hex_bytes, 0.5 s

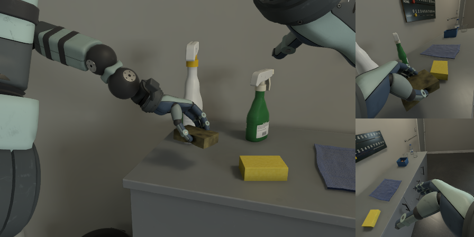R 153 45 321, 13 58 81, 93 22 -31, 81, tips 13 -10 103, 18 89 104, 3 90 105, -11 90 102. L 43 256 697, 51 78 -37, -71 13 -69, 43, tips 13 -12 105, 17 -68 106, 3 -68 106, -11 -64 102. Camera 345, 0 30 95, 100 0 0

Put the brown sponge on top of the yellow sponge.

7FD8067FD800800800000800800800800800800800800800800800800A5B62F9CEACE74E49181580780E8038008008008008008007FF80D802
